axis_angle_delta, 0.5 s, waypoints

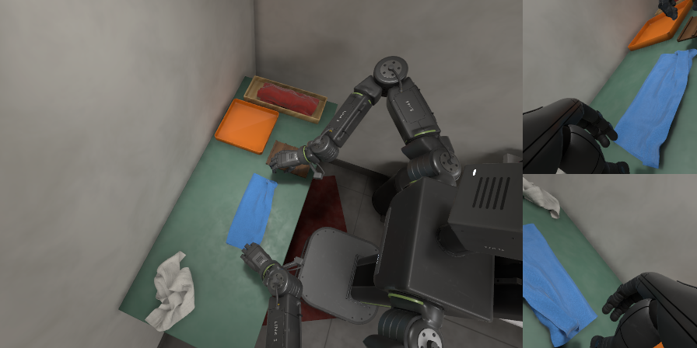R 463 -169 907, 19 7 -98, 92 33 21, 27, tips 13 20 104, 18 59 105, 3 59 105, -11 59 102, -24 61 92. L 433 135 907, 13 -6 -99, -90 42 -14, 26, tips 13 -20 104, 17 -59 106, 3 -59 105, -11 -60 102, -23 -61 91. Base. Camera 383 213 1783, 15 -36 -92, -93 -36 -1

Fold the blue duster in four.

right position: 3.2 2.2 -4.1; rotation: -0.14 0.62 -0.78 11.2; thumb: 0.0 -0.1 0.0; index: 0.0 0.0 0.0; middle: 0.1 0.1 0.0; ring: 0.0 0.0 0.0; little: 0.0 0.0 0.0
left position: 0.0 0.0 0.0; rotation: -0.17 0.11 0.98 0.1; gripper: 2.6; thumb: 0.0 0.0 0.0; index: 0.0 0.0 0.0; middle: 0.0 -0.1 0.0; ring: 0.0 0.0 0.0; little: 0.0 0.0 0.0
base: 0.0 0.0 0.0
